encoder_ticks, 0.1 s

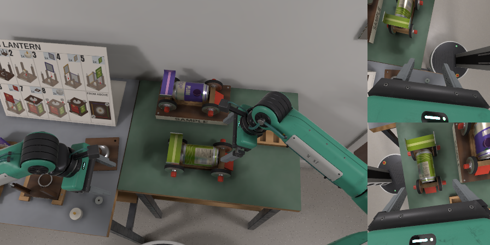R joints 34 69 -39 120 -91 76 -37, 473 -300 190, 6 42 -91, 98 -20 -3, 110. L joints 55 37 -63 132 78 -83 166, 382 32 229, -8 -47 -88, -98 18 -1, 66. Torso joints 749. Camera 142 -183 1046, 42 0 -91, -9 -100 -4
2436,2833,1600,3416,1018,2916,1625,110,2675,2468,1331,3551,2940,1103,3933,66,749

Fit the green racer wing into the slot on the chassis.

2401,2916,1626,3392,1076,2893,1541,110,2675,2468,1331,3550,2940,1103,3933,66,749
